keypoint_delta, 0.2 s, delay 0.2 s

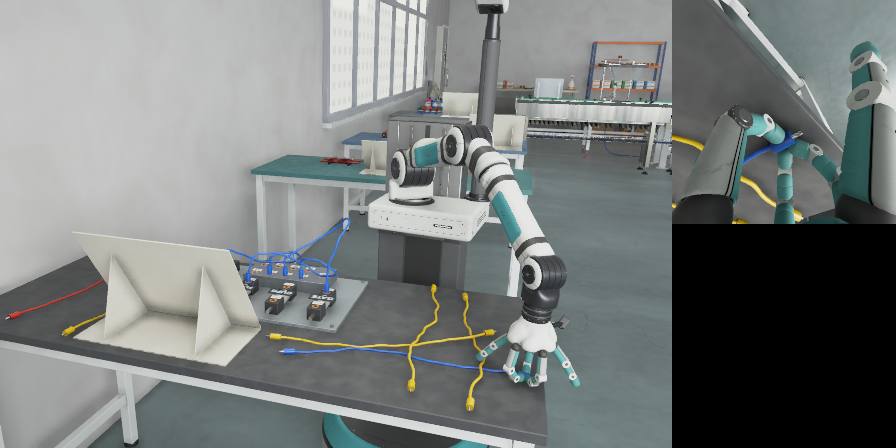R 421 677 1091, -5 100 2, -41 0 -91, 11, tips 0 -13 131, 103 -33 138, 7 11 132, -7 12 132, -104 -34 137. Base. Camera 1499, 0 29 96, 100 -1 0

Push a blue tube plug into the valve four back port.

R500499500495500489504500509t500514489i489503506m493487490r508489490l510503506 B500500500
